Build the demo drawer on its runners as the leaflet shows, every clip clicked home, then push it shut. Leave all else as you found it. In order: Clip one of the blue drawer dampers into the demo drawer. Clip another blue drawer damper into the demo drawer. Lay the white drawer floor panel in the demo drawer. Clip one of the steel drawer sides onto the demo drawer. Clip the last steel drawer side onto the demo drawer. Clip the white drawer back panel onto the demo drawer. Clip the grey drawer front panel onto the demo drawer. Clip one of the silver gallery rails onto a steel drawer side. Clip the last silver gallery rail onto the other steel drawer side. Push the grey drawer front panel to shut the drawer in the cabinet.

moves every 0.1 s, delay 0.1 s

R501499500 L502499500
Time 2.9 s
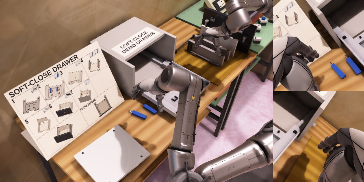C545 R589705524500600500425500567104t509490633i525612635m507613635r489613631e672668565 L515703437500600500574500433104t509510633i525388635m507387635r489387631e541706349

R502498500 L502498500
R502495500e500497500 L501494500e499496502
R502490500e500492500 L501489500e499491502
R501485500e499487500 L502484500e500486501
R501481500e499483500 L502480500e500483501
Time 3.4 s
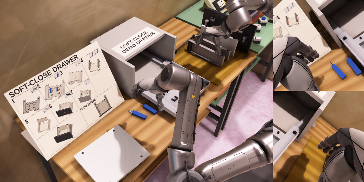C545 R589704524500600500425500567104t509490633i525612635m507613635r489613631e672666565 L515701437500600500574500433104t509510633i525388635m507387635r489387631e541704349

R502477500e499480500 L501476500e499480502
R502473500e500478500 L501473500e498477503
R502475500e499479500 L502475500e499478502
R501477500e499479500 L502476500e499478502
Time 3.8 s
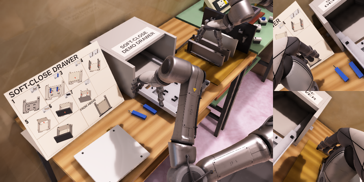C545 R589694524500600500425500567104t509490633i525612635m507613635r489613631e672658565 L515692437500600500574500433104t509510633i525388635m507387635r489387631e541695349

R501478500e499479500 L501477500e499479501
R501477500e500479500 L501477500e499479502
R502479500e500481500 L502479500e499481501
R502481500e499484501 L502481500e500483501
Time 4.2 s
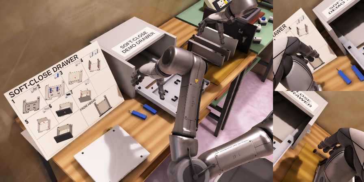C545 R589684524500600500425500567104t509490633i525612635m507613635r489613631e672646564 L515682437500600500574500433104t509510633i525388635m507387635r489387631e541684350

R502480500e499482501 L502480500e500482501
R501477500e499479500 L501477500e500479501
R502477500e500479500 L501477499e499479502
R502479500e500481500 L502478499e499480502
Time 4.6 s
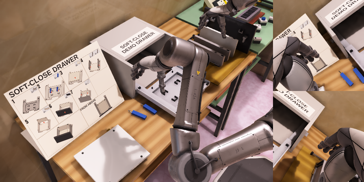C545 R589677524500600500425500567104t509490633i525612635m507613635r489613631e672640565 L515675437500600500574500433104t509510633i525388635m507387635r489387631e541678349

R502481500e499482500 L502480500e499482502
R501479500e499481500 L502479500e499481502
R501478500e499481500 L501478500e499480502
R502480500e499482500 L502480500e499481502
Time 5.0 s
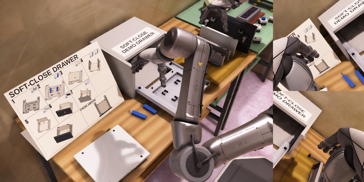C545 R589667524500600500425500567104t509490633i525612635m507613635r489613631e672630564 L515665437500600500574500433104t509510633i525388635m507387635r489387631e541668349

R502482500e499483501 L502481500e499482502
R502478500e499480500 L502477500e499480502
R501477500e499480500 L501477500e499479502
R502479500e499481500 L502479500e499481502
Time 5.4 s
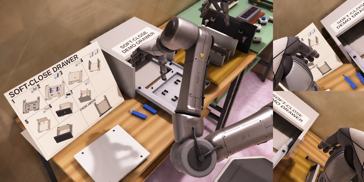C545 R589660524500600500425500567104t509490633i525612635m507613635r489613631e672624564 L515658437500600500574500433104t509510633i525388635m507387635r489387631e541661349

R502479500e499481500 L502479500e499480502
R502479500e499481500 L502478500e499480502
R502480500e499481500 L502479500e499481502
R502479500e499481500 L502478500e499480502
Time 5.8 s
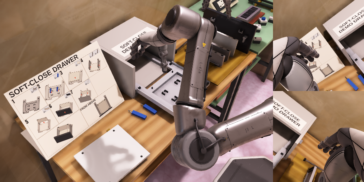C545 R589652524500600500426500567104t509490633i525612635m507613635r489613631e672615564 L515650437500600500574500433104t509510633i525388635m507387635r489387631e541653349

R502479500e499481500 L502479500e499481501
R502479500e499482500 L502479500e499481502
R501481500e499482500 L502480500e499482502
R501483500e499484501 L501482500e500483501
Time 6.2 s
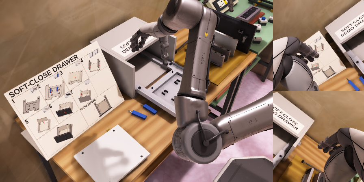C545 R589644524500600500426500567104t509490633i525612635m507613635r489613631e672607564 L515641437500600500574500433104t509510633i525388635m507387635r489387631e541645349

R502487500e499486501 L501487500e501487500
R502492500 L502492500
hold
hold
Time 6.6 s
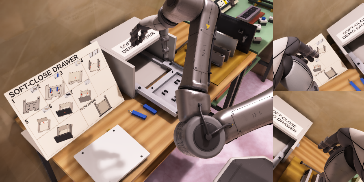C545 R589639524500600500425500567104t509490633i525612635m507613635r489613631e672601565 L515636437500600500574500433104t509510633i525388635m507387635r489387631e541639349

hold
hold
hold
B500501500
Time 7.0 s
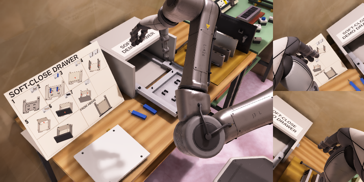C545 R588639524500600500425500567104t509490633i525612635m507613635r489613631e672601565 L515636437500600500574500433104t509510633i525388635m507387635r489387631e541639349

B500507500
B501517500
B502529500
B502539500
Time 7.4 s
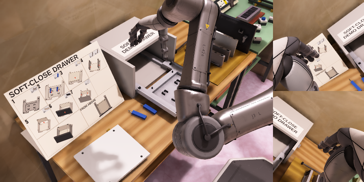C545 R587639522500600500426500567104t509490633i525612635m507613635r489613631e670601563 L513636435500600500574500433104t509510633i525388635m507387635r489387631e539639347

B502547500
B503554500
B504559500
B504563500
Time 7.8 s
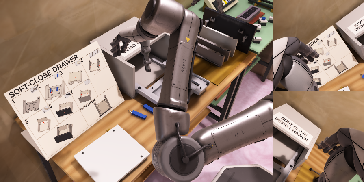C545 R572639507500600500425500567104t509490633i525612635m507613635r489613631e657601550 L498636420500600500574500433104t509510633i525388635m507387635r489387631e526639334

B503565500
B503566500
B503564500
B504561501
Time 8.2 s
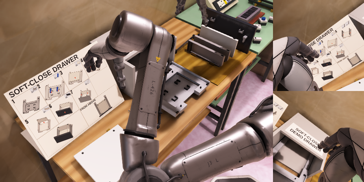C545 R553639488500600500426500567104t509490633i525612635m507613635r489613631e638601531 L479636401500600500574500433104t509510633i525388635m507387635r489387631e507639316

B503556501
B503548500
B502540500
B502531500
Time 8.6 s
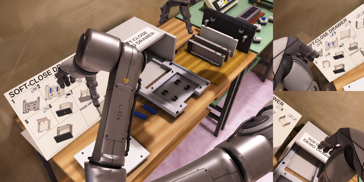C545 R537639472501600500425500567104t509490633i525612635m507613635r489613631e622601515 L463636385501600500574500433104t509510633i525388635m507387635r489387631e491639299

B501521500
B501510500
hold
hold
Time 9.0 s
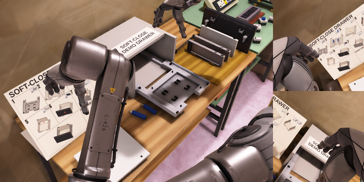C545 R531638467501600500425500567104t509490633i525612635m507613635r489613631e615601508 L458636379500600500574500433104t509510633i525388635m507387635r489387631e484639293

hold
hold
hold
hold
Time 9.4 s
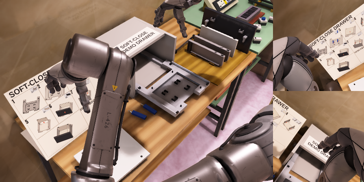C545 R532639467500600500425500567104t509490633i525612635m507613635r489613631e615601508 L459636380500600500574500433104t509510633i525388635m507387635r489387631e484639293

Rr500495501
Rr499471498
Ri501500500r499437474
Rr500440447
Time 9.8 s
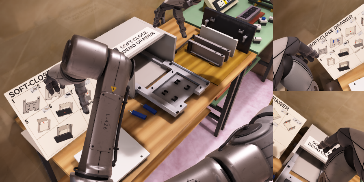C545 R532639467500600500425500567104t509490633i525612635m507613635r484574626e615601508 L458636380500600500574500433104t509510633i525388635m507387635r489387631e484639293

Rr505468450
Rr501493472
hold
Rr500501495
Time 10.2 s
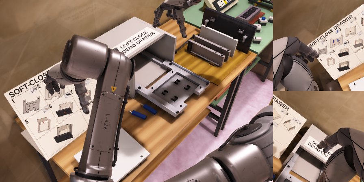C545 R532639467500600500425500567104t509490633i526612635m507613635r489542576e615601508 L458636380500600500574500433104t509510633i525388635m507387635r489387631e484639292

R503501500500502500500t501505501i500497501m500497500r500501496
R505504499500507500500t501508501i500493501m500494500r500501497
R506508496500515500500t502510500i500490500m500491500e490493494
R508514492500523500500t502510500i500490499m500490500e485480487
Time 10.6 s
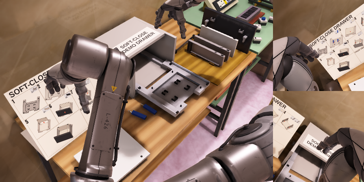C545 R533640467500600500430500571094t510497634i526606636m506608635r489543571e614601508 L458636380500600500574500433104t509510633i525388635m507387635r489387631e484639293

R511518490500530500500t502510500i500491499m500490500e481471481
R513520489500534499500t502510500i500491500m500490500e478467476
R513522489500536499500t502510500i500491500m500489500e474469472
R513522490500538499500t502510500i500490500m500489500e473472470
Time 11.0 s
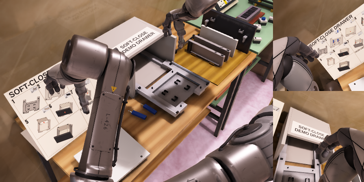C545 R536648463501600499466501594068t512510634i526593635m506595635r489543571e607591501 L458636380500600500575500433104t509510633i525388635m507387635r489387631e484639292

R514523490500538499500t502510500i500490500m500489500e473476470
R514522489500538499500t502509500i500489500m500489500e474479469
R514523489500537499500t501509500i500489500m500490500e476482470
R513523489500538499500t499500500i500499500m500499500e477490474
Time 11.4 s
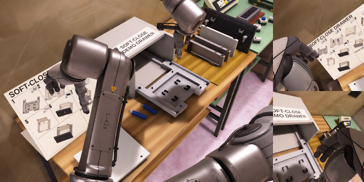C545 R541658459501600499519501598042t514522634i526580635m506580635r489543571e597580489 L458636380500600500574500433104t509510633i525388635m507387635r489387631e484639293

R513522489499538500500t500510498i499495499m500495498r500500498e479504485
R513523490499538500500t500500501i500497500m500497500r501500500e482517495
R512523491499537500500t500502500m500496500r500500501e485523502
R512524491499537499500t500506499i500497500m500497500r499500500e488525505
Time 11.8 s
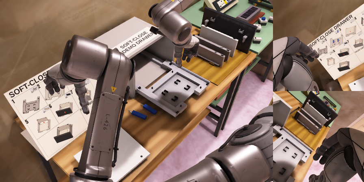C545 R546667454501600499567501575032t515527634i525574635m506575635r490543571e589580482 L458636380500600500574500433104t509510633i525388635m507387635r489387631e484639293

R511523491499537499500t500501500i500500501m501500500r499500500
R511524491499537499500t500504500i500498500m500498500
R510523492499537500500t500498501i500501500m500501501r501500501
R509523494499537501500t500498500
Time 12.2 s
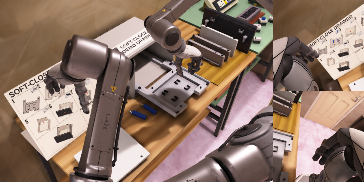C545 R550677450501600498595500531026t515530634i525572636m507573635r489543571e586589485 L458636380500600500574500433104t509510633i525388635m507387635r489387631e484639293

R509523495499538501500m500501500
R508523495499538501500t500499500
R508523495499538501500
R507523495499537501500
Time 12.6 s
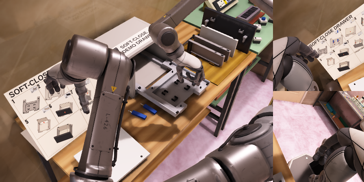C545 R553687448499600498598501478030t515528634i525574635m507574635r490543572e589598492 L458636380500600500574500433104t509510633i525388635m507387635r489387631e484639293

R506523496498537501500
R505524497498537501500
R505523498499537501500
R504523499499538502500
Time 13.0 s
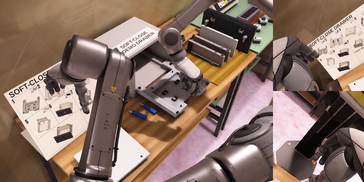C545 R554697447498600498573500432030t515528634i525574635m507574635r490543572e597606500 L458636380500600500574500433104t509510633i525388635m507387635r489387631e484639293

R504523498499537502500
R504523498499537502500
R503523498499537502500
R503522499500538502500 L502499500
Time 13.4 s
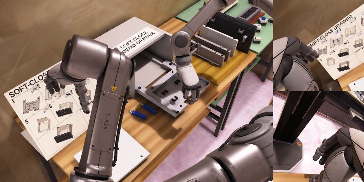C545 R555707446497600500522501403030t515528634i525574635m507574635r490543572e609614509 L458636380500600500574500433104t509510633i525388635m507387635r489387631e484639293

R504523499500538502500
R503522498500537502500
R503523498499537502500
R503524498500537503500
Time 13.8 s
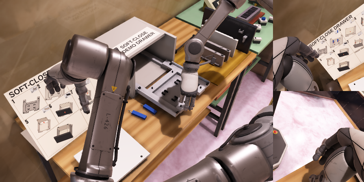C545 R556716445497600502476501403030t515528634i525574635m507574635r490543572e615615511 L459636380500600500574500433104t509510633i525388635m507387635r489387631e484639293

R503527498500533503500
R502531498500524502500
R502533499500515501500
R502529499500507501500
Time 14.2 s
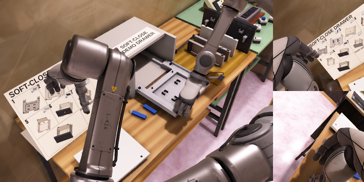C545 R557730445497600503437501422030t515528634i525574635m507574635r490543572e612619511 L458636380500600500574500433104t509510633i525388635m507387635r489387631e484639293

R501520500
R501510500
R502502499501500501500
hold
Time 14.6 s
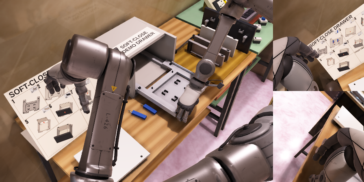C545 R557736445496600503436500423030t515528634i525574635m507574635r490543572e611624511 L458636380500600500574500433104t509510633i525388635m507387635r489387631e484639293

hold
hold
hold
hold
R502499500
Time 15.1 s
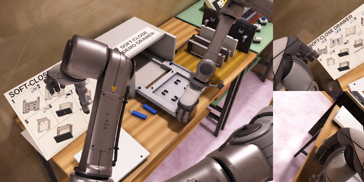C545 R557735445496600504435500424030t515528634i525574635m507574635r490543572e611624510 L458636380500600500574500433104t509510633i525388635m507387635r489387631e484639293

hold
R502499500
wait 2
R497499505
R492499509
R487499514
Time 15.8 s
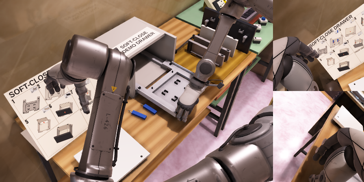C545 R556735446496600504435500424030t515528634i525574635m507574635r490543572e611624511 L458636380500600500574500433104t509510633i525388635m507387635r489387631e484639293

R483499517
R479500520
R474500524
R474500525
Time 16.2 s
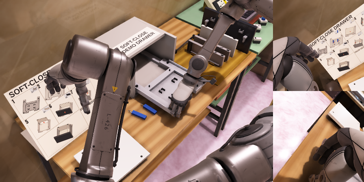C545 R549735452496600504436500423030t515528634i525574635m507574635r490543572e614627512 L459636380500600500574500433104t509510633i525388635m507387635r489387631e484639293

R475499524
R476499523
R476499522m499499500
R476499523
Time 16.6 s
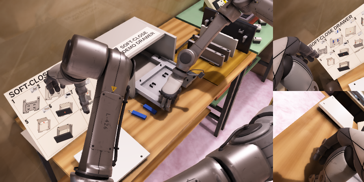C545 R538735462496600503436500423030t515528634i525574635m507574635r490543572e614631512 L458636380500600500574500433104t509510633i525388635m507387635r489387631e484639293

R476499523
R479499520
R483499515
R487499504
